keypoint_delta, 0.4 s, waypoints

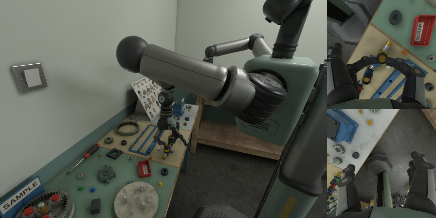R 309 378 1098, 1 100 1, 92 -1 38, 126, tips 0 -75 145, 23 74 147, 0 74 147, -23 74 147. L 32 480 620, 5 97 -24, -98 0 -20, 12, tips 0 17 129, 23 -91 138, 0 -12 130, -23 -96 135. Base. Camera 553, 1 42 91, 100 -3 0

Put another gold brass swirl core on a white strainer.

R500500500500500500500500500 L499500503512500502489500497t500499500i500499500m500504498r500501501 B500500500
